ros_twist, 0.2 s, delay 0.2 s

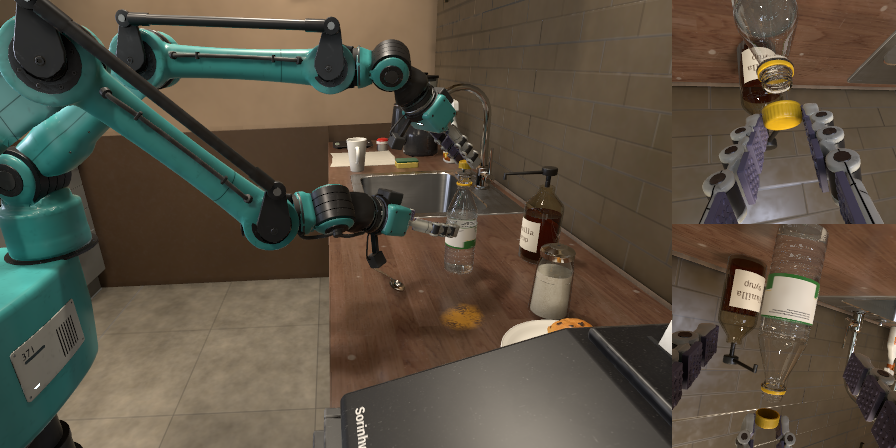R 833 118 142, 76 56 -34, -59 81 1, 100. L 912 182 255, 64 30 -71, -43 90 0, 30. Camera 643 -646 447, 0 93 -36, 100 -2 -4

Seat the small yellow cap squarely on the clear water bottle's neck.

right_twist: {linear: {x: -0.002, y: 0.002, z: -0.002}, angular: {x: 0.00, y: 0.00, z: 0.00}}
right_gripper: {position: 0.100}
left_twist: {linear: {x: -0.002, y: 0.000, z: 0.001}, angular: {x: 0.00, y: 0.00, z: 0.00}}
left_gripper: {position: 0.001}
